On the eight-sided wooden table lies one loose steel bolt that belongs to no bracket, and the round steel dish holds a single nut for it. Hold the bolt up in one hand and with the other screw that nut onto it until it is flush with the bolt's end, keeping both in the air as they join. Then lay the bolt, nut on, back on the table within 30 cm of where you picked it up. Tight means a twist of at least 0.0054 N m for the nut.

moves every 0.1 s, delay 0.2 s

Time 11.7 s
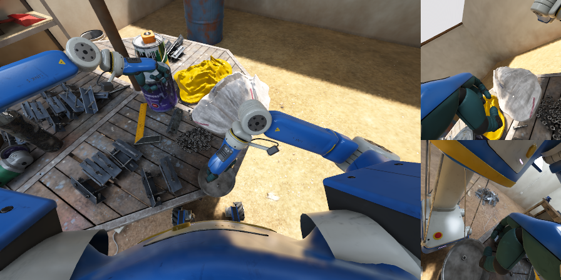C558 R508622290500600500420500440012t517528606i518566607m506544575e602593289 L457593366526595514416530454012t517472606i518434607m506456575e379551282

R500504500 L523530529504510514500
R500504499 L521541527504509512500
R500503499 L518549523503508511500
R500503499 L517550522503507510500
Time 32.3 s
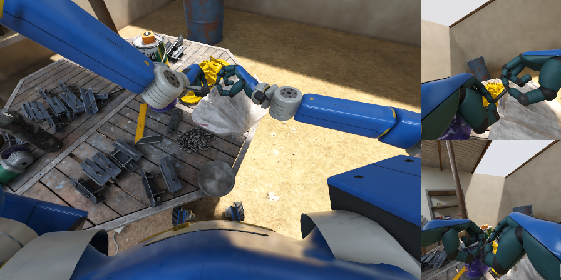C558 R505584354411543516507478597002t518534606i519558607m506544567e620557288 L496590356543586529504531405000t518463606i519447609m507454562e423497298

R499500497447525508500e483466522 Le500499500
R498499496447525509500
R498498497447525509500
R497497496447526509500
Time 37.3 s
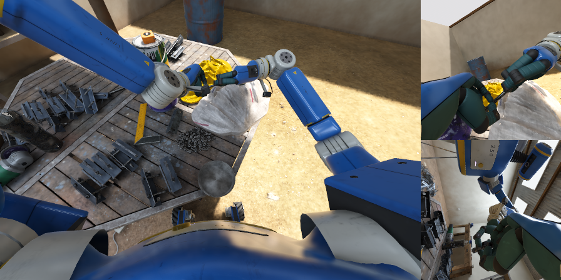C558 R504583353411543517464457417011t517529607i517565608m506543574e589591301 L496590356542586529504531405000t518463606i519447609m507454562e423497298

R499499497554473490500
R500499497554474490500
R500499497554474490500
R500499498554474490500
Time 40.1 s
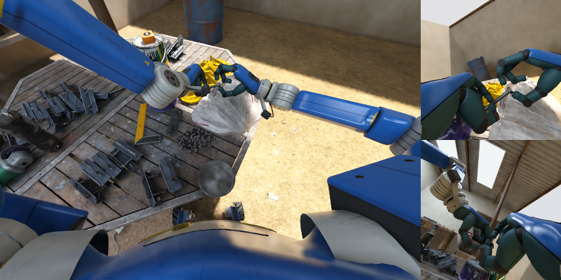C558 R505584354412544516463414535011t517529607i517565608m506543574e618569288 L496590356542586529504531405000t517463606i519447609m507454562e423497298

R498498499
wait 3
R499498499 L499499499501502496500e483514503
L499500499501504492500e468527505
L498501499502506490500e459536504
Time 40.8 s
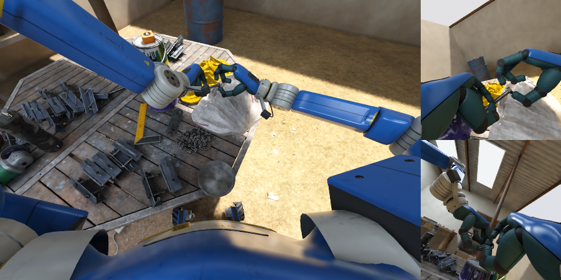C558 R505584354412544516463414535011t517529607i517565608m506543574e617569288 L496590356543586529504531405000t517463606i519447609m507454562e421498298

R498499499500500500500 L497501500502506490500t501495498i501506496e463535502
L498500499501504493500
hold
R500498499
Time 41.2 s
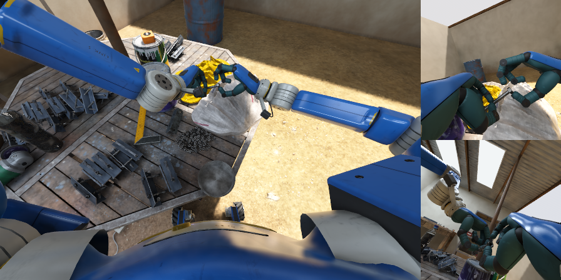C558 R505584354412544516463414535011t517529607i517565608m506543574e618569288 L497591356555579527501532405000t517463606i519447609m507454562e408510299

hold
hold
R499499499t500505500i500495500
R500500499
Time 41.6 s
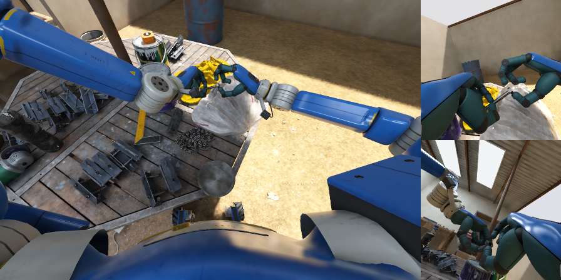C558 R505584354412544516464414535011t517529607i517565608m506543574e617570288 L497590356556578527501532405000t517463607i519447609m507454562e408511299

Ri500495500
Rt500502500i500495500
Ri500495500
Rt500497500i501495500
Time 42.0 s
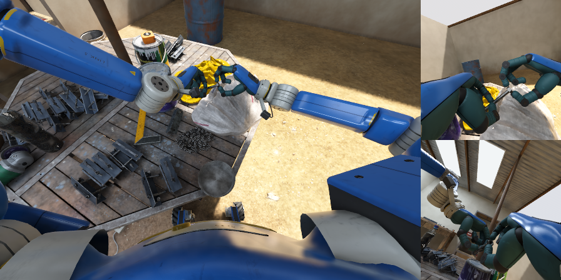C558 R505584354412544516464414535004t517533607i518560608m506543574e617570288 L497590356556578527501532405000t518463607i519447609m507454562e408511299

Rt500499499i500499499
Rt500501499m500500498 Lt501493496i502508495m500501501
Rt501504499i500499499m500500497 Lt501492495i502508494
Rm500500497 Lt501491496i502509494
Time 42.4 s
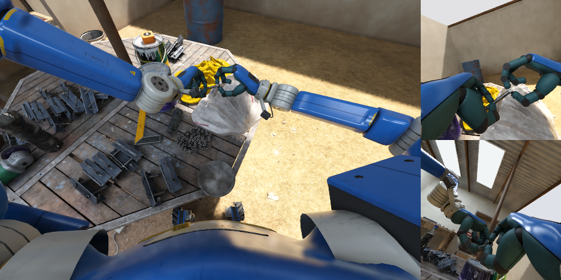C558 R505584354412544516464414535004t517531607i518557608m506543574e617570288 L497590356556578527501532405000t518463607i519447609m507454562e408511299

Rm500500497
Rt500502499m500500497 Lm500500499
hold
hold
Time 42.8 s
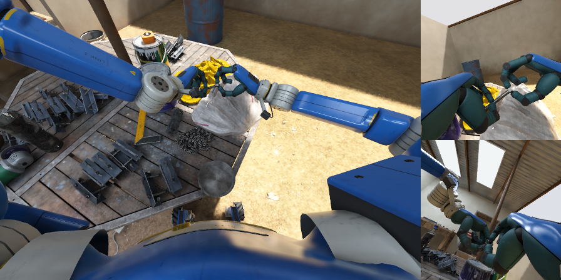C558 R505584354412544516464414535003t518533607i518558608m507544570e617570288 L497590356556578527501532405000t518463606i519447609m507455563e408511299

R499498500481510504500
R498498500463519507500
R498500496453522508500
R500500495456520508500e475580463
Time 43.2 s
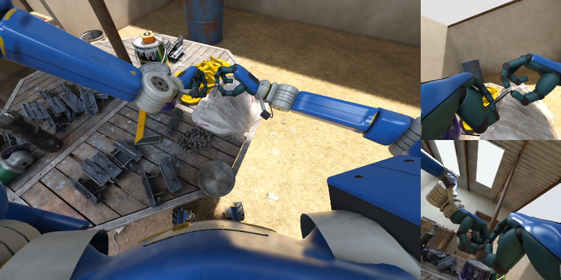C558 R505584354412544517466415541002t518533606i518558608m507544568e618571287 L497590356556578527501532405000t518463607i519447609m507455562e408511299

R501500497457521508500e462575472 Lt501491495
R501500499454524508500e457558487
R501498499451526508500
R500498499448527509500
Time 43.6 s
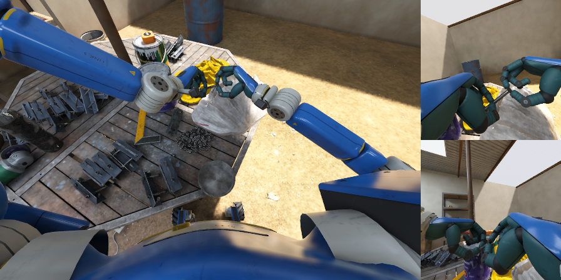C558 R504584353411544515491453588002t518534606i518558608m507544568e611597274 L497590356556578527501532405000t517463606i519447609m507455562e407511299

R499498498446528510500
R499498498445528510500
R499498498445527509500
R498498498445526509500e476473548
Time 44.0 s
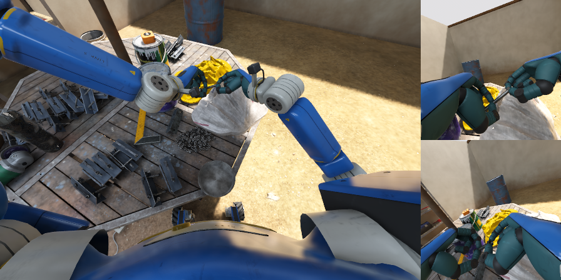C558 R505584353411543516526519595002t518534606i518558608m507544568e595607279 L497590356556578527501532405000t518463606i519447609m507455562e408510299

R498498497445526508500e494458546
R499498498445526508500e509447541
R500498498446526508500e514447532
R500497499446527509500e516449524
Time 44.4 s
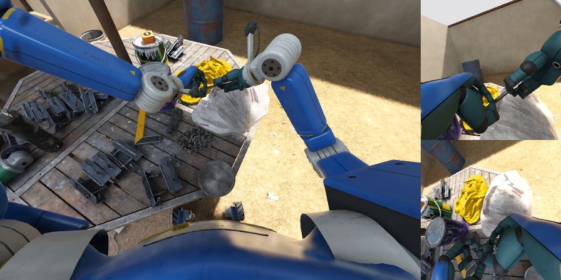C558 R504584352411543516546581535002t518534606i518558608m507544568e587594300 L497590356556578527501532405000t517463606i519447609m507455562e408510299

R500497499445527509500e510461517
R500497499445527510500e501477511
R499497499446526510500e497491506
R499497499446526510500
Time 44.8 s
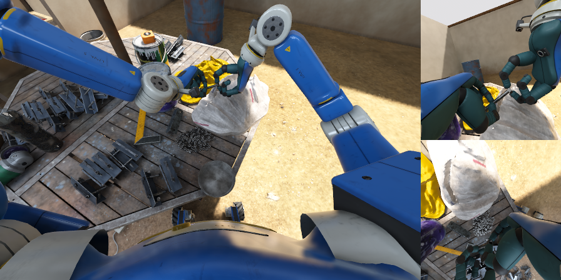C558 R504584353412544516534584458002t518534606i518558608m507544568e591578308 L497590356556578527501532405000t518463606i519447609m507455562e408510299

R499497499446527510500
R499498499446527510500
R500498500446527510500
R500499500446526510500
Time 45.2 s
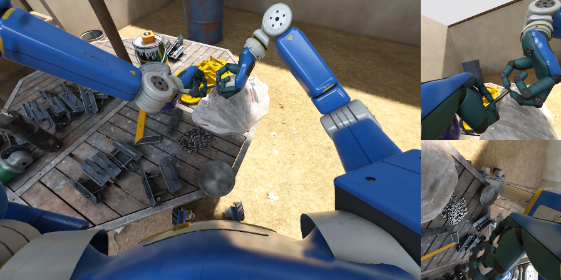C558 R504583353412544517500535406002t518534606i518558608m507544568e589581307 L497590356556578527501532405000t518463606i519447609m507455562e408510299

R500498500446526510500
R500498500446526510500
R500499500446527510500
R501499500446527510500e514531463
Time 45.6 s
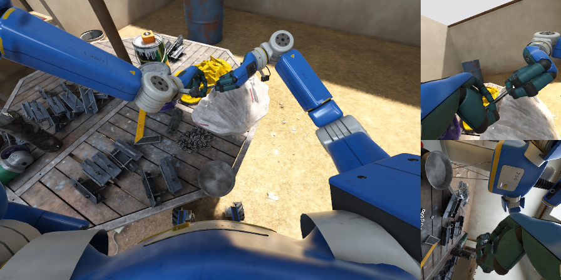C558 R504583353412544516466464413002t518534606i518558608m507544568e591591299 L497590356556578527501532405000t518463606i519447609m507455562e408510299

R501499500446527510500
R500499500446527510500
R500499499447527510500
R500500499446527511500
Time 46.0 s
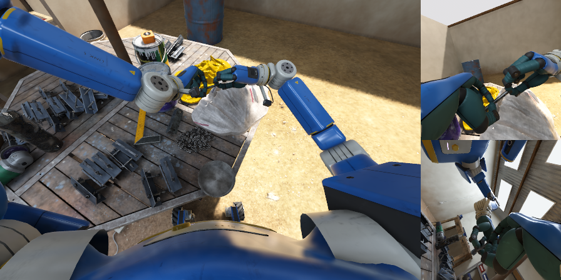C558 R504583354412544516453416474002t518534606i518558608m507544568e598601285 L497590356556578527501532405000t518463606i519447609m507455562e408510299

R500499499447527511500
R498498499446526510500
R498497499447526510500
R500499500446527510500i501497499
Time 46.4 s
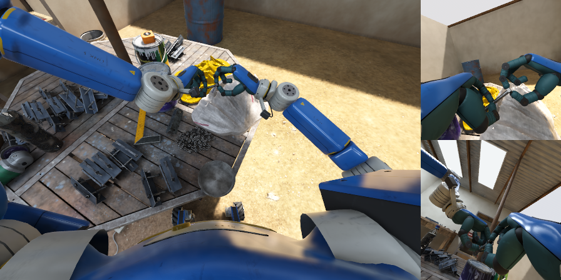C558 R504584353412544516466416543002t518534606i518558608m507544568e609597277 L497590356556578527501532405000t517463606i519447609m507455562e408510299

R502501501446528509500
R502502501446528508500
R501501499445528508500
R500501497445527508500
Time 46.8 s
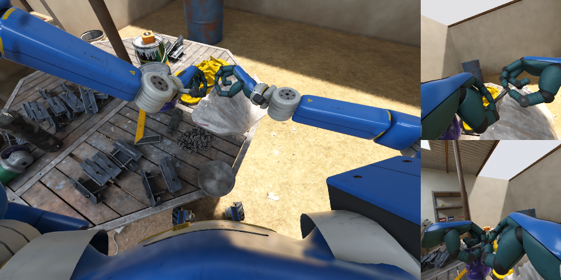C558 R504584353411542516504473596002t518534606i519558608m507544568e620558289 L497590356556578527501532405000t517463606i519447609m507455562e408510299

R500500497445526509500e483465523 Le502500501
R499500497445526509500
R498499497445526509500
R498498497445526509500
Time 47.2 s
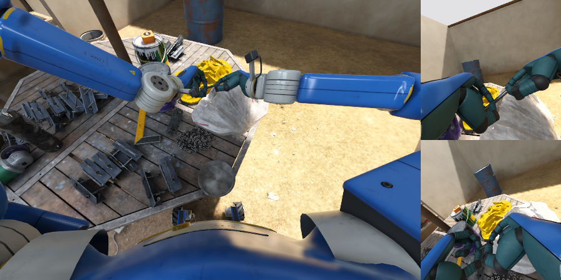C558 R505584353411543517537544582002t518534606i519558608m507544568e614545297 L497590356556578527501532405000t518463606i519447609m507455562e408510299

R498498497446526509500
R498497498445526510500e481495517
R498497498450524509500 Le498504501
R498497498468515506500
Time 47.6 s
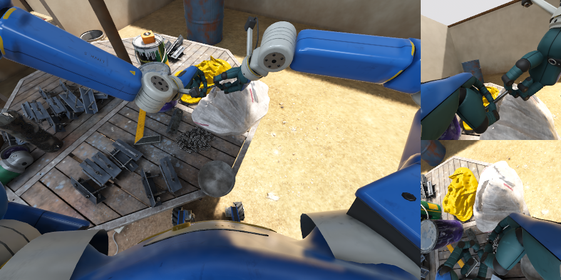C558 R505584353412544517547584526002t518534606i519558608m507544568e609542302 L497590356556578527501532405000t518463606i519447609m507455562e408510299

R498499498486506502500
R499498498 L500498499
hold
hold
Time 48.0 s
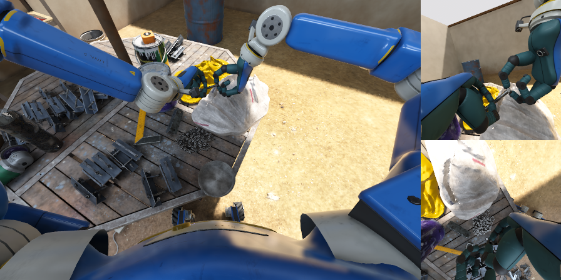C558 R504584352412544516539588474002t518534606i519558608m507544568e605542306 L497590356556578527501532405000t518463606i519447609m507455562e407511299

Rt500501500i500499499
Rt500499500i500501500
Rt500497500i500502500
Rt500495500i500504500
Rt500495500i499507500m500500502
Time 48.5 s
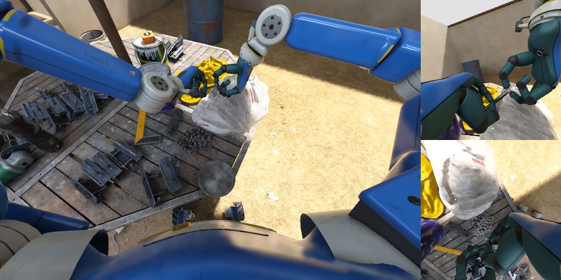C558 R504584352412544516540588475003t518533606i519559608m507544568e605542306 L497590356556578527501532405000t517463606i519447609m507455562e407511299

Rt500498500i499507500m500500504
Ri499503500m500500504
Rm500500503
Rm500500502
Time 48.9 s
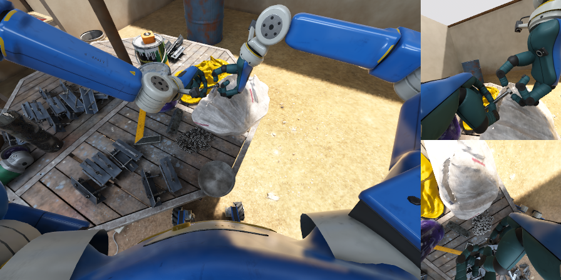C558 R504584352412544516539588475011t518528606i518566608m507543571e605542306 L497590356556578527501532405000t518463606i519447609m507455562e407511299

hold
hold
Rm500500501
hold
R501499499
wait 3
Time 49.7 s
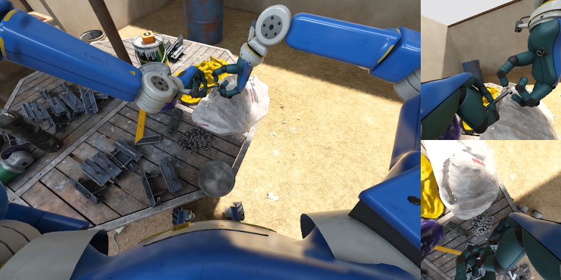C558 R504584352412544516540588475011t518529606i518565608m507543574e605542306 L497590356556578527501532405000t518463606i519447609m507455562e407511299

R500500500520491497500
R501501500539481493500e513493489
R501500499552474491500
R501499499554474490500
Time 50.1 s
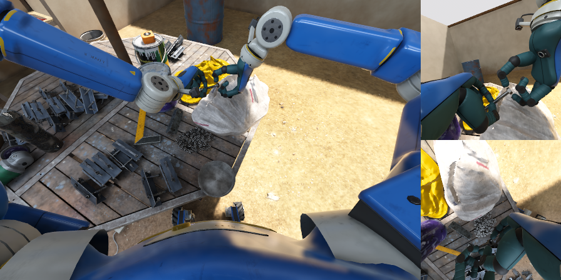C558 R505585353412544516544590500011t518529606i518565608m507543574e607541304 L497591356556578527501532405000t518463606i519447609m507455562e407511299

R501500500553474491500
R500500501554474491500
R500498501553474491500e517520483
R500498501554474491500
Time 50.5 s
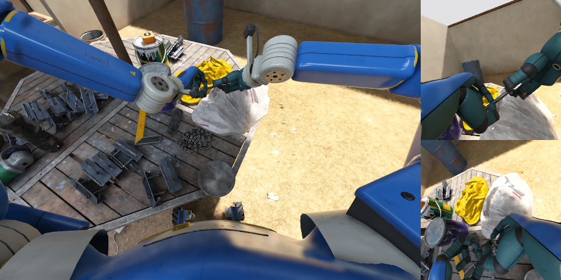C558 R505586353412544516541558571011t518529606i518565608m507543574e614543297 L497591356556578527501532405000t518463606i519447609m507455562e407511299

R500497502554474491500
R500497502554474491500
R500497501554474491500e509551477
R499497500555474491500
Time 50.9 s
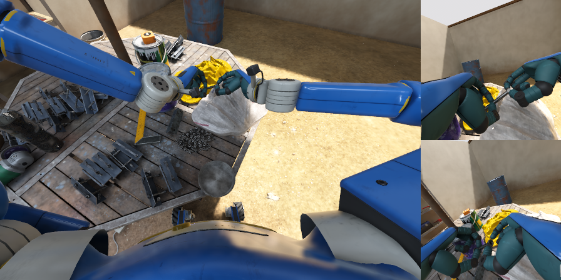C558 R505585354411544516513491599011t518529606i518565608m507543574e619555290 L497591356556578527501532405000t518463606i519447609m507455562e407511299

R499498500552475492500
R501499502549477492500e471604468
R504500504549477492500
R504498503551476492500
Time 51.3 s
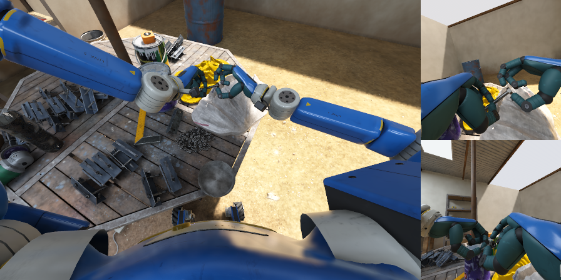C558 R504584353412545515477432569011t518529606i518565608m507543574e616584280 L497590356556578527501532405000t518463606i519447609m507455562e407511299

R501498501552475492500
R498497499554474491500
R498497498554473491500
R498497497554473490500
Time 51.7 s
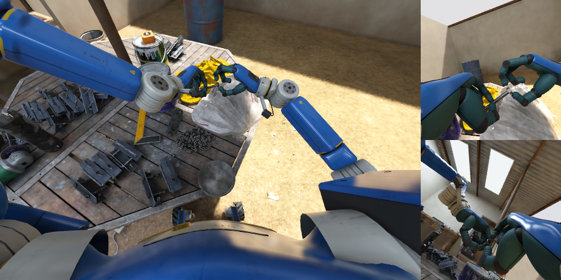C558 R505584354412544516457410512011t518529606i518565608m507543574e601604278 L497590356556578527501532405000t518463606i519447609m507455562e407511299

R498497496554473490500
R498497496554473490500
R499498497553473490500 Lt502491496
R499498497553474489500
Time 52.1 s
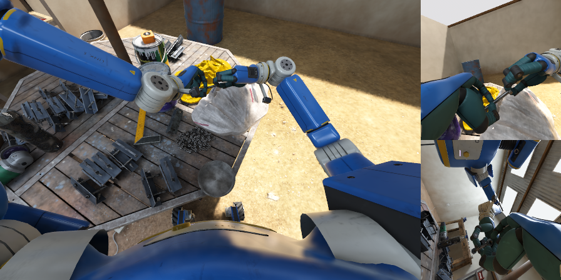C558 R504583354411543517459442430011t518529606i518565608m507543574e590596296 L497590356556578527501532405000t518463606i519447609m507455562e407511299

R500498497553474489500e492471524
R500498497553474490500
R500499497554473490500
R500500497553474490500
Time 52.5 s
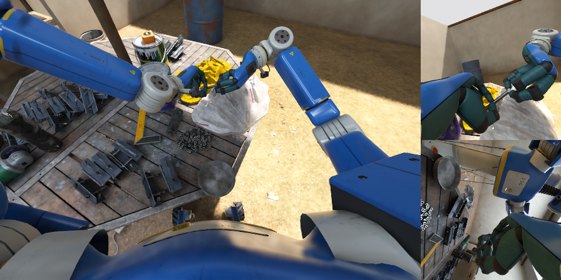C558 R504583353412544516482500402011t518529606i518565608m507543574e588588304 L497590356556578527501532405000t518463606i519447609m507455562e407511299

R500500497554474490500
R500500497553474490500
R500499498553474490500
R501499499553474490500e516495493
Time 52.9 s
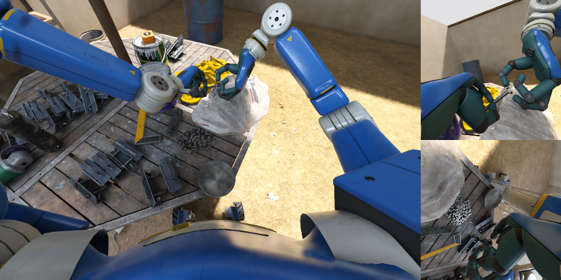C558 R504584352412544516522570432011t518529606i518565608m507543574e590578308 L497590356556578527501532405000t518463606i519447609m507455562e407511299

R501500499553474491500
R501500500553474491500
R501500500553474490500
R501500500553474490500
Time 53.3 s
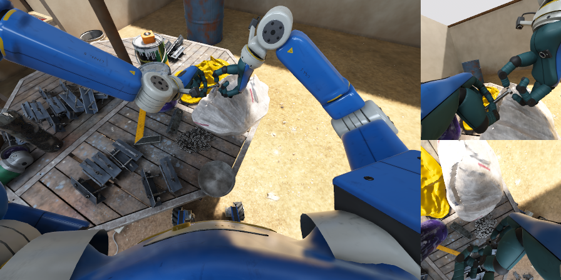C558 R505585353411544516545589504011t518529606i518565608m507543574e598577304 L497590356556578527501532405000t518463606i519447609m507455562e407511299

R501500500553474490500
R501499501554474491500
R501499501554474491500e523519464
R501499501554473491500
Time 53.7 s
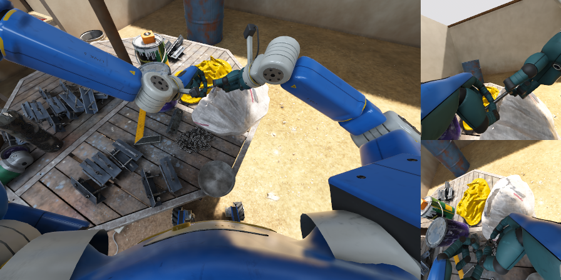C558 R505585353412544516543562566011t518529606i518565608m507543574e606578297 L497590356556578527501532405000t518463606i519447609m507455562e407511299

R500498501553474491500
R500498501552474491500e512517469
R500499500540481493500
R501499501521491497500
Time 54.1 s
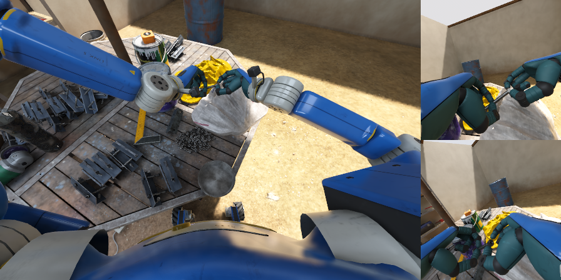C558 R505585353412544515511488599011t518529606i518565608m507543574e615584281 L497590356556578527501532405000t518463606i519447609m507455562e407511299

R500498500506498500500
hold
hold
hold
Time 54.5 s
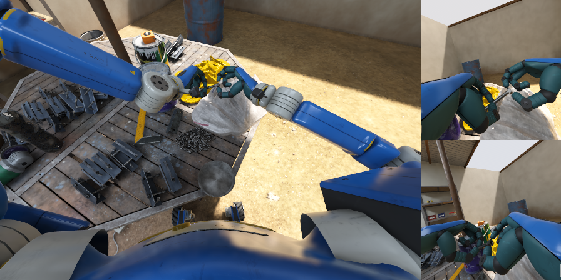C558 R505585354412544516502469595011t518529606i518565608m507543574e616587278 L497590356556578527501532405000t518463606i519447609m507455562e407511299

R500499501500500500500t500502500i500498500e497505499
R500500502t500505500i500495500e496506499
R500500502e497505500
Ri501495500
Ri501495500
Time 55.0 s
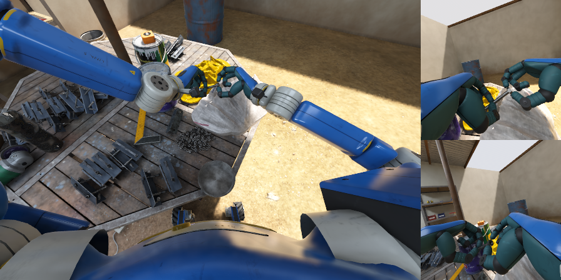C558 R505585354412544516502470595008t518530606i518563608m507543574e615588278 L497590356556578527501532405000t518463606i519447609m507455562e407511299

Rt500502500i501495500
Rt500498499i500499499
R499498499490505502500t500500499i500499499m500500498e492510500
R499498498471514505500m500500497
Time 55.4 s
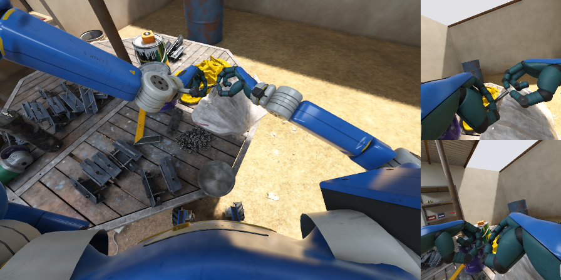C558 R505585355412544516502470595002t518533607i519558609m507543574e615588278 L497590356556578527501532405000t518463607i519447609m507455562e407511299

R499499497455522508500t500503499i500498499m500500497
R499499496448526509500m500500497
R498499496446527509500m500500497e472494539
R498498496446526509500i500497499
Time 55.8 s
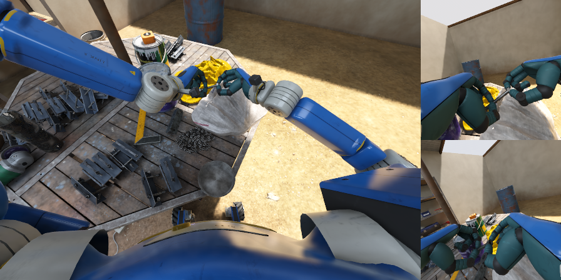C558 R505585354411543516522510597003t518533606i518558608m507543571e607593284 L497590356556578527501532405000t518463607i519447609m507455562e407511299

R499498497446526509500
R499498497446526509500
R499498497446526508500
R498497497446526508500e482476528
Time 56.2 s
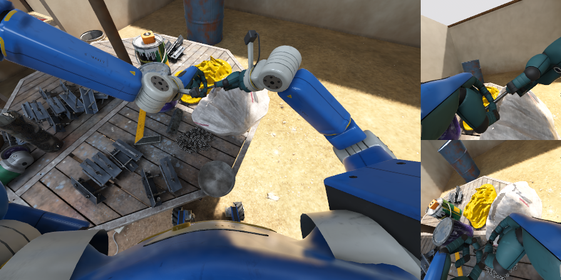C558 R505585353411543516544571554002t518534606i518558608m507543569e596589298 L497590356556578527501532405000t518463607i519447609m507455562e407511299

R498497497447526509500e494470522
R499496498447526509500e500469517
R500497498447526509500e495484511
R499497499447526509500
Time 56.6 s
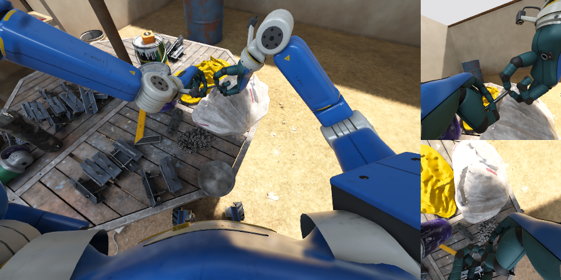C558 R504585353411544516542590488002t518534606i518558608m507543569e592582305 L497590356556578527501532405000t518463606i519447609m507455562e407511299

R499497499446526510500
R499497499447526510500
R499497499447526510500
R500498500447526510500
